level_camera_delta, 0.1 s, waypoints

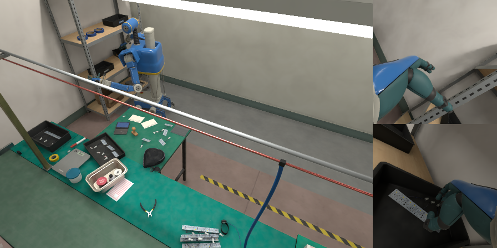R -940 1364 3142, -12 99 -3, -96 -12 -23, 25, tips 17 19 106, 16 74 108, 6 44 74. L -1021 1215 2155, -43 -10 90, 90 -5 42, 96, tips 15 12 123, 21 -106 124, 4 -106 125. Base. Camera 2045, 0 67 74, 100 0 0

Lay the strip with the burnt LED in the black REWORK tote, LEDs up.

R516456465499512509500t500500500i500501499m500500500 L500499499500500500500 B500500500
